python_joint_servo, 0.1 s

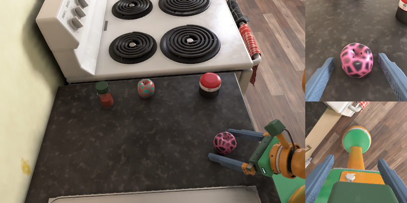R joints 155 0 -99 73 -25 101 -105, 226 29 324, 0 0 -100, 0 -100 0, 80. L joints -5 107 -108 114 -85 -78 -5, 180 425 23, 82 14 -56, 17 -99 -1, 80. Torso joints 840. Camera 38 718 580, 52 -35 -78, -63 -78 -8
right.servo_j([2.699, -0.006, -1.725, 1.282, -0.444, 1.762, -1.831])
right.gripper.move(0.080)
left.servo_j([-0.081, 1.862, -1.876, 1.996, -1.475, -1.358, -0.094])
left.gripper.move(0.080)
torso.move(0.840)

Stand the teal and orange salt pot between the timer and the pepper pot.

right.servo_j([2.700, 0.005, -1.725, 1.292, -0.444, 1.760, -1.831])
left.servo_j([-0.082, 1.868, -1.876, 2.008, -1.473, -1.356, -0.104])
